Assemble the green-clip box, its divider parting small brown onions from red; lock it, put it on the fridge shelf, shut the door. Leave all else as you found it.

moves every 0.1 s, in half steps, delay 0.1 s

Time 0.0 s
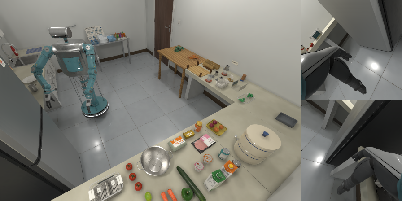C542 R186788556500600500512500401096t515488623i521606624m504606625e136712629 L296813559500600500488500599096t515512623i521394624m504394625e302730646

hold
B500501499
B500504498
B501507495
B501511492
B502515490
B502519488
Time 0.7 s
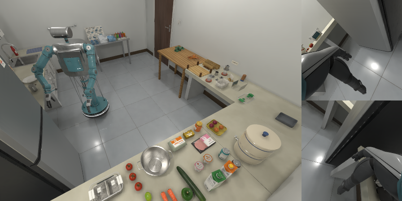C542 R187788556500600500511500401096t515488623i521606624m504606625e138712631 L297813558500600500489500599096t515512623i521394624m504394625e304730645

B502522485
B503525483
B503529480
B503532478
B504536476
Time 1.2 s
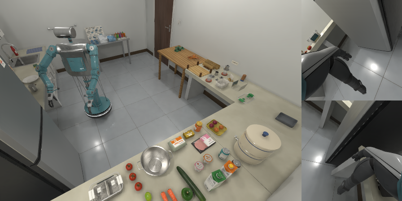C542 R192788560500600500505500400096t515488623i521606624m504606625e148712637 L302813554500600500495500600096t515512623i521394624m504394625e314730641

B505539474
B505542472
B505545470
B506547467
B507550465
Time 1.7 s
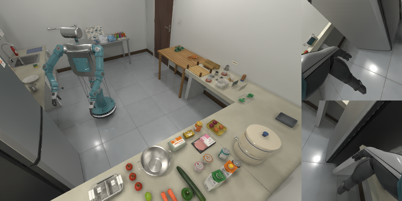C542 R201788565500600500495500400096t515488623i521606624m504606625e165712646 L310813548500600500506500600096t515512623i521394624m504394625e331730633

B507553464
B507556463
B507558461
B508560459
B508562457
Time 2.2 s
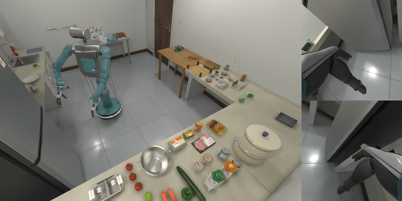C542 R214788570500600500480500402096t515488623i521606624m504606625e190712655 L320813538500600500520500598096t515512623i521394624m504394625e353730619

B509564456
B509566455
B509568454
B509569453
B510570452
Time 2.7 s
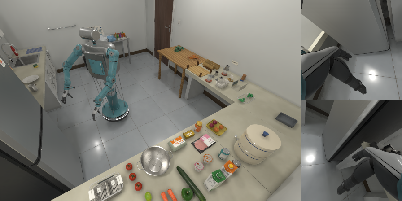C542 R231788574500600500464500407096t515488623i521606624m504606625e221712662 L329813524500600500536500593096t515512623i521394624m504394625e375730598

B510571452
B510573451
B510573450
B510574450
B510574450
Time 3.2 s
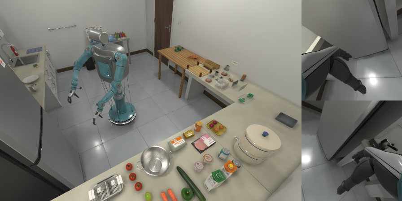C542 R250788575500600500447500415096t515488623i521606624m504606625e257712663 L337813507500600500553500585096t515512623i521394624m504394625e396730572

B510574449
B511574449
B511574449
B510574450
B510574450
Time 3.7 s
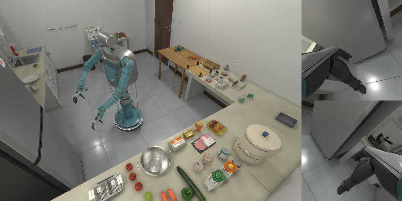C542 R269788572500600500432500427096t515488623i521606624m504606625e293712657 L341813489500600500568500573096t515512623i521394624m504394625e412730540

B510573450
B510572451
B510571452
B510570453
B509568453
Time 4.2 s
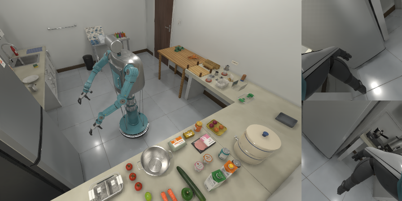C542 R286788565500600500419500441096t515488623i521606624m504606625e326712644 L342813470500600500581500559096t515512623i521394624m504394625e421730507

B509567454
B509565456
B508563457
B508561458
B508559460
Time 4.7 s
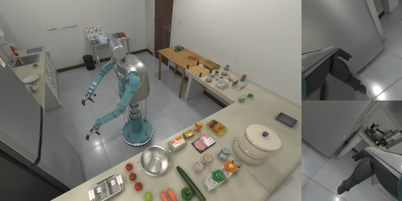C542 R301788556500600500410500456096t515488623i521606624m504606625e355712627 L340813453500600500590500544096t515512623i521394624m504394625e424730476

B507557462
B506555463
B506552464
B506549466
B506546469
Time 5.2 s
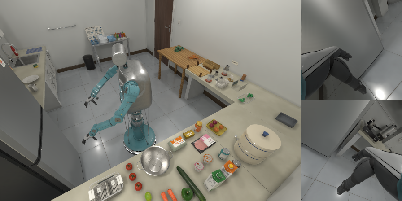C542 R313788547500600500405500470096t515488623i521606624m504606625e376712610 L336813439500600500595500530096t515512623i521394624m504394625e422730450

B506543471
B505540473
B504537475
B504534477
B503531479
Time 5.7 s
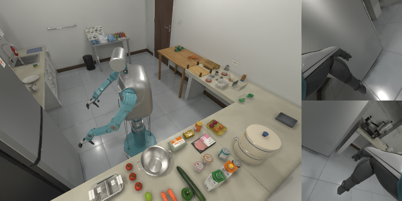C542 R320788539500600500402500481096t515488623i521606624m504606625e390712594 L331813429500600500598500519096t515512623i521394624m504394625e418730430

B503528481
B503524484
B502520486
B501517488
B501513491
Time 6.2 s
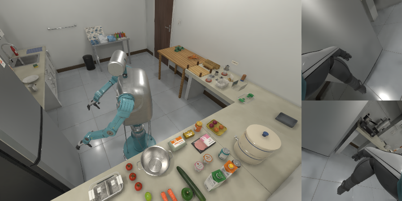C542 R324788534500600500401500488096t515488623i521606624m504606625e398712584 L327813423500600500599500512096t515512623i521394624m504394625e415730418

B501509494
B501506496
hold
hold
hold
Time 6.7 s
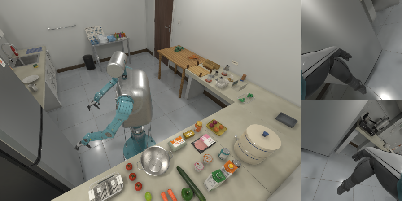C542 R326788532500600500401500490096t515488623i521606624m504606625e400712580 L326813422500600500599500510096t515512623i521394624m504394625e413730414

hold
R500500496498500500500
R500496484492502498500
R502492468482506496500
R502486450470508496500
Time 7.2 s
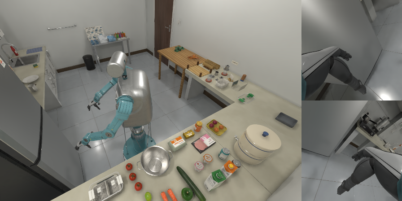C542 R326788531500600498400500490096t515488623i521606624m504606625e400712580 L326813422500600500599500510096t515512623i521394624m504394625e413730414

R502480434460512494500e494500494
R502470420452514490500e488498492
R502456406442518486500e488498490
R502442396434520482500e490502488
R502426388426524478500e488502486
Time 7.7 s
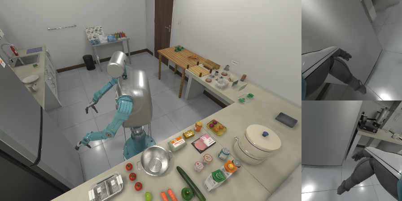C542 R326781511505592460400506501096t515488623i521606624m504606625e398712578 L326813422500600500599500510096t515512623i521394624m504394625e413730414

R500408386418526474500e486502486
R496388388410526468500e486500484
R492372396404528460500e486500482
R488358408398528454500e484500480
R484348426394528446500e484500480
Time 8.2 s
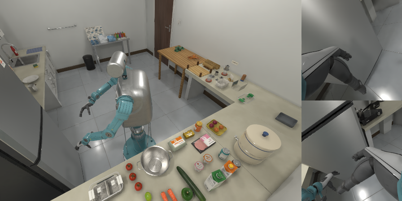C542 R326752479506536407408538508096t515488623i521606624m504606625e395713574 L326813422500600500599500510096t515512623i521394624m504394625e413730414

R476342444392526440500e482500478
R468344464390524434500e482498476
R462354486388522426500e482498476
R456370504386518422500e482498476
R452392518386514418500e482498474
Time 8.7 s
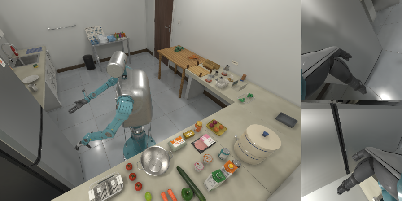C542 R316705468470439426445574461096t515488623i521606624m504606625e389712567 L326813422500600500599500510096t515512623i521394624m504394625e413730414

R452414524386512416500e482498472
R452442528390510412500e482496472
R458472524394508412500e482496472
R464496518396506412500e482494472
R476516508400506412500e484494472
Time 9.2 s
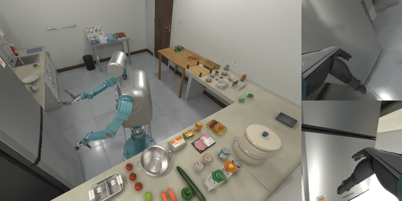C542 R303688476419442494481536409096t515488623i521606624m504606625e385711561 L326813422500600500599500510096t515512623i521394624m504394625e413730414

R490530498408506412500e484492474
R506540486416508414500e484492474
R518548476422508414500e484492474
R532548466430508418500e484490476
R546546462440508422500e486490476
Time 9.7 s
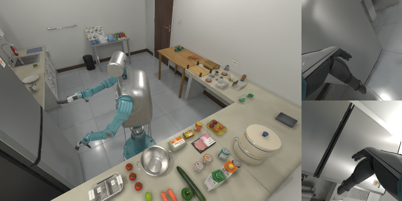C542 R301700475405525517476469408096t515488623i521606624m504606625e381709554 L326813422500600500599500510096t515512623i521394624m504394625e413730414

R556540460448508426500e488490478
R560534462456508430500e488490478
R564530464466508434500e490492480
R566524468474508440500e490492480
R564518472480506448500e492492484
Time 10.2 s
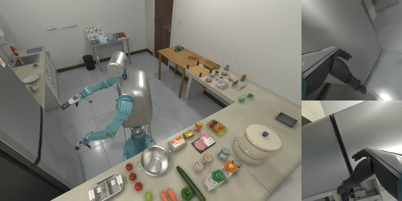C542 R317712465443582498443459429096t515488623i521606624m504606625e378707548 L326813422500600500599500510096t515512623i521394624m504394625e413730414

R558514476484506456500e494492486
R550508482488504464500e494494488
R542506486492504470500e494496490
R532504490494502478500e496496492
R522502494496502484500e498496496
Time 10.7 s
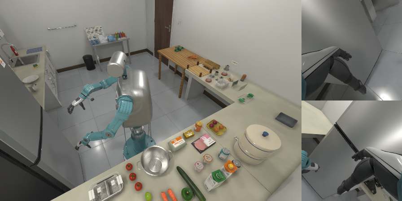C542 R333716458477597488426475437096t515488623i521606624m504606625e376706545 L326813422500600500599500510096t515512623i521394624m504394625e413730414

R512500498
hold
hold
hold
Lt511493502i500495498m500498500
Lt543468499i502485493m500490498
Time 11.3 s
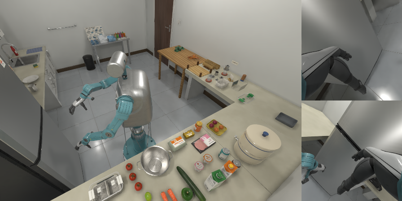C542 R336717458484598487424479438096t515488623i521606624m504606625e376705544 L326813422500600500599500510096t515512623i521394624m504394625e413730414

Lt559437483i504470481m500476494
Lt546414463i505471479m500461483
Lt503411452i504475478m500465480
Lt485441464m500482487
Lt480470482i501495494m500491491
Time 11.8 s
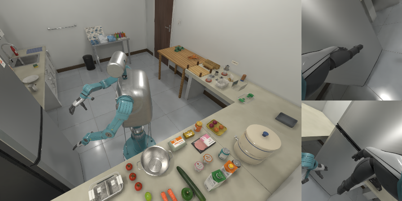C542 R336717458484598487424479438096t515488623i521606624m504606625e376705544 L326813422500600500599500510043t575414583i526360602m504353608e413730414

Lt490492496i500506505m500498498
Lt497499500i498527516m501513508
Lt502503503i497547512m501541516
Lt504505504i497549503m501553510
Lt504505503i498536493m500548497
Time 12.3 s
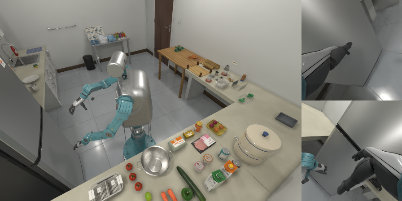C542 R336717458484598487424479438096t515488623i521606624m504606625e376705544 L326813422500600500599500510000t561400576i524394614m505375618e413730414

Lt504503501m500529492
Lt502502500i500507496
Lt501502501m500505498
Rt500501501i500499501m500498500
Rt500507501i500493501m500493500 L500494496502496502500
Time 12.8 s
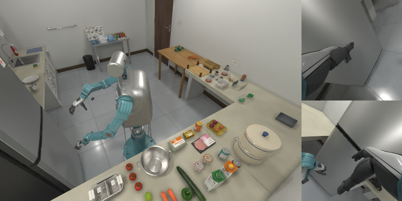C542 R336717458484598487424479438096t515488623i521606624m504606625e376705544 L326813422500600500599500510000t564404579i523420605m505415611e413730414

R500502500502498500500t500511501i500488501m500488500 L502488488506494504500t500500501m500501500
Rt500515501i500486501m500488500 L504476476512488506500
Rt500513500i500488500m500488500 L504466466518482510500
Rt500512500i500489500m500488500 L504458460522478514500
Rt500513500i500489500m500488500 L506454456522476514500e546516460
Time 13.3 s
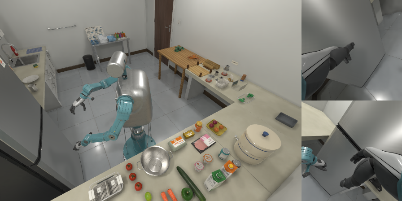C542 R336717458484598487425479437070t515505624i521588626m504591625e376705544 L327807417493599510598504521000t564404580i523420605m505416611e419733411

Rt500514500i500489500m500488500 L506452456522474514500e542510450
Rt500512500i500488500m500488500 L506454458524474514500e538506454
Rt500510500i500488500m500488500 L506456458524476514500
Rt500509500i500488500m500488500 L506454456524476514500
R498500500t500509500i500494500m500495500 L506454456524474514500
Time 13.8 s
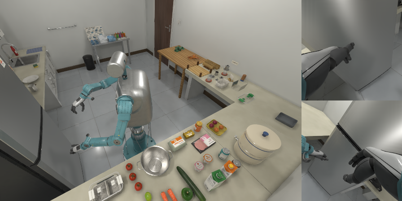C542 R336717458484598487425479437035t515522624i521571626m504572625e376705544 L328795406477593527589510544000t564404580i523420605m505416611e431735401

Rt500503500i500495500m500495500 L506456458524474514500
Rt500504500m500497500 L506456458522474514500
Rt500506498i500494498m500496499 L506454458522474514500
Rt500501500i500499500m500499500 L506456460524476514500
Rt499500500m500499500 L504456460524476516500
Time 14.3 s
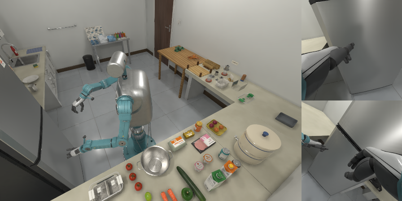C542 R336717458484598487425479437018t515531624i521562625m504565625e375705544 L328782395457582538575508566000t564404580i523420605m505416611e439737399

Rt500498501 L504456458522474516500e520502502
Ri500501500 L506456458522474514500e520500494
L506454458522476514500e518500494
L506456460524476514500e514502498
L506456462524474514500e514502498
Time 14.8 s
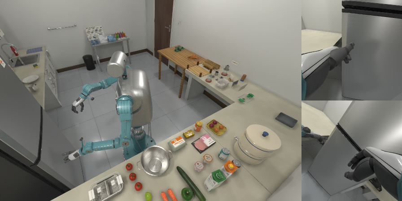C542 R336717458484598487425479437020t515529625i521564625m504564625e376705544 L329769384438566542557502582000t564404580i523420605m505416611e444737398

L506456462524474514500e510502504
L506456460522474514500e508500504
L506456460522476514500e506500502
L504456460522476514500e504500500
L504456462524474514500e502500496
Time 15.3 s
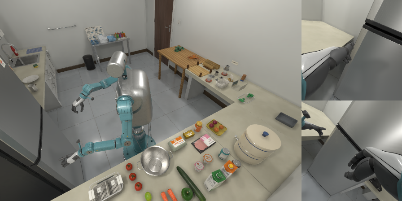C542 R336717458484598487425479437020t515529625i521564625m504564625e376705544 L330757373421548538538489592000t564404580i523420605m505416611e447738399

L496456458524474516500e494498492
L486458452522476514500e478498498
L460464446518480512500e446494496
R500500500 L432474442512486508500e422484486
L418486442506492504500e412474472
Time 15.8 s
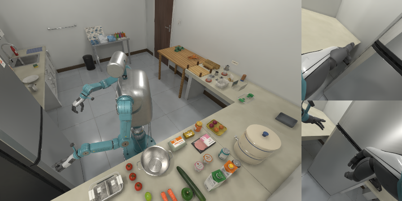C542 R336717458484598487425479437020t515529625i521564625m504564625e375705544 L324746361409531529521474594000t564404580i523420605m505416611e442737397

L418494448502496502500e414466468
L436500462
L456500476
L476500486
L490500494
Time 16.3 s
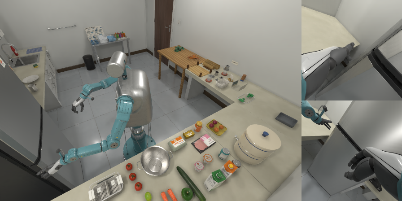C542 R336717458484598487425479437020t515529625i521564625m504564625e375705544 L307744350408529527519472594000t564404580i523420605m505416611e423730391

hold
hold
L500500500
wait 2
L486500496
L472502492
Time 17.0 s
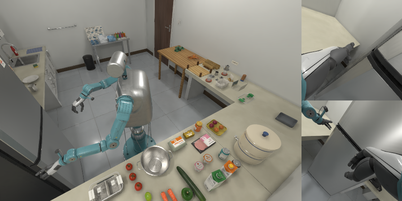C542 R336717458484598487425479437020t515529625i521564625m504564625e375705544 L307744349408530527519473594000t564404580i523420605m505416611e422729390

L456502488
L446502486
L452500486
L464500492
L476500504
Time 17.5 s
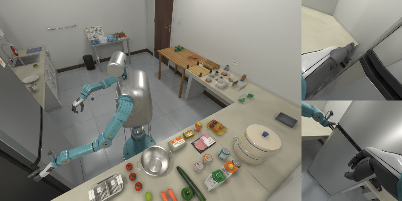C542 R336717458484598487425479437020t515529625i521564625m504564625e375705544 L295745346408530527519473594000t564404580i523420605m505416611e410721388

L482500516
L486500520
L490500518
L492500520
L494500520
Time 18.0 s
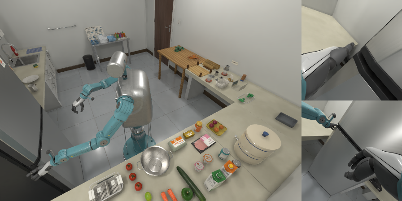C542 R336717457484598487425479437020t515529625i521564625m504564625e375705544 L292745349408530526518473595000t564404580i523418605m505414611e406719390

L496502520m500504501
L498502522502502500500
L498502524i500504499m500506500
L498502524i500505499m500508500
L500504524m500511499
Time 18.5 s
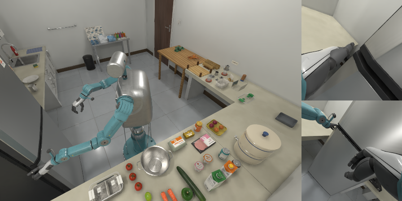C542 R336717457484598487425479437020t515529625i521564625m504564625e375705544 L293744350408530525517473595000t564404580i523419605m505408612e407720392

L502504522m499514499
L502504524m499516498
L504502520
L510502516i499504499m499510497
L514502518i499505499
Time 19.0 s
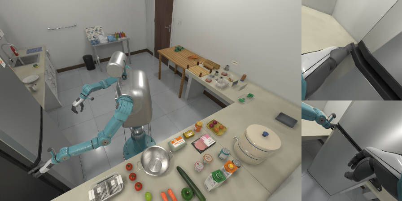C542 R335717457484598487425480437020t515529625i521564625m504564625e376705544 L293744352408529527519473594000t564404580i524417605m505414613e408722393

L516504520
L520504522i499506499m499511496
hold
Li499507498m499511495
Lm500510496
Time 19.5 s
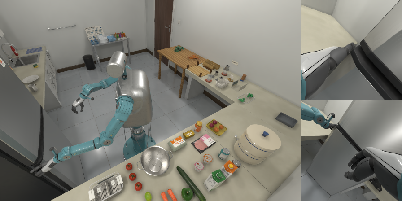C542 R336717457484598487425479437020t515529625i521564625m504564625e375705544 L295745354408529527519473594000t564404580i523420605m505416611e410724394

hold
hold
Li500501500
L510500516
L522500524m499506498
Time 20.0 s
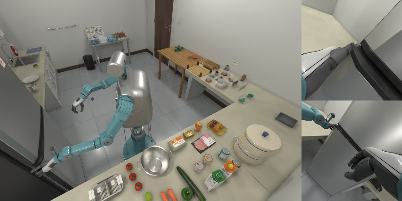C542 R336717457484598487425479437020t515529625i521564625m504564625e375705544 L296745354408529527519473594000t564404580i523422604m505418610e411724394

L538500536500502498500i499500500e546530512
L554500546500504500500i500499500m499505499e566536502
L562500550500506500500m500504500e576536504
L566502552502508500500i501498501m501503501e578534508
L570502554502512500500m501498502
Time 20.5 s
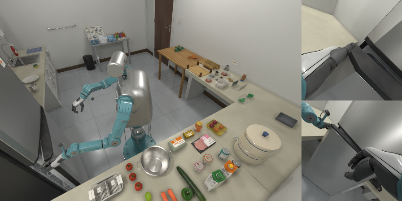C542 R336717458484598487425479437020t515529625i521564625m504564625e376705544 L308745363409530530522473594000t564404580i523421604m504422609e423732396

L576502556500518500500m501495502
L580500558500522500500i500499500m500494501e590516492
L580500560500524500500
L580500566500526500500m500497500
L580500572500528500500
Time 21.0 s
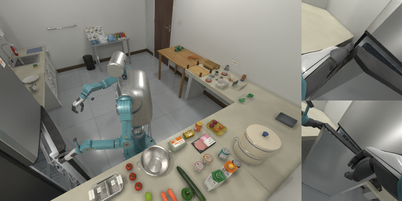C542 R336717458484598487425479437020t515529625i521564625m504564625e375705544 L328745379416530544537473589000t564404580i523420605m505415611e446737396

L580500574502528500500
L578500578502528500500m500501500
L574500580500530500500m500502500
L572500582500532500500
L568500582500534500500e556460454
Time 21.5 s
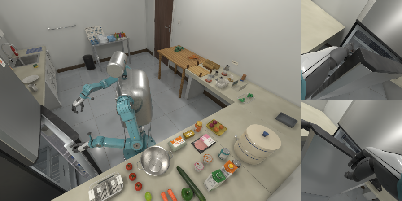C542 R336717458484598487425479437020t515529625i521564625m504564625e375705544 L350745400430530564558473576000t564404580i523419605m505415611e468734391

L564500584500536500500e542456444
L560500584502538500500e526456440
L556502584502540500500
L550500582500540500500
L546500584500540500500
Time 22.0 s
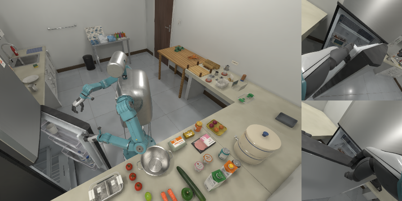C542 R336717458484598487425479437020t515529625i521564625m504564625e376705544 L367745423455530584580472553000t564404580i523419605m505416611e479723378

L542498584500540500500
L538500586500538500500
L534500588500538500500
L530500588502538500500
L524500584500538500500
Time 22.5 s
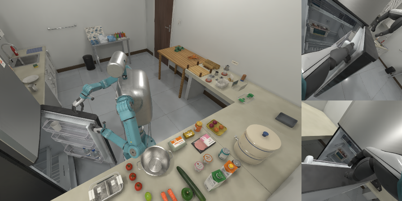C542 R336717458484598487425479437020t515529625i521564625m504564625e376705544 L379745447486530594594473522000t564404580i523419605m505416611e471719368

L520500580500536500500
L514500570500530500500
L510498552500522500500
L506498532500514500500
L502500516
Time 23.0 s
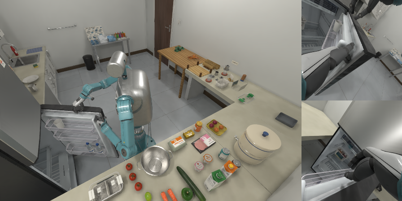C542 R336717458484598487425479437020t515529625i521564625m504564625e376705544 L384745464512530595596473497000t564404580i523419605m505416611e456722368

L500500506500502500500
hold
hold
hold
hold
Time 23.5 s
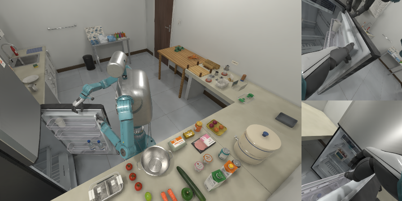C542 R336717458484598487425479437020t515529625i521564625m504564625e376705544 L384745466513530594596473495000t564404580i523419605m505416611e455723369

hold
hold
hold
R504514510500502500500
R508530520
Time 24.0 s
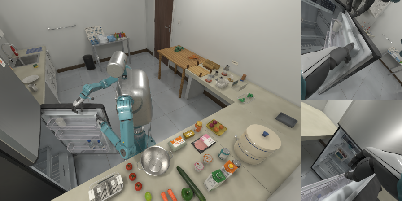C542 R336717458484598487425479438020t515529625i521564625m504564625e376705544 L384745465513530594596473495000t564404580i523419605m505416611e455723369

R510550528
R510564530500502500500
R508570522
R504564516 L500500498
R504542530500502500500 L496500490494500500500
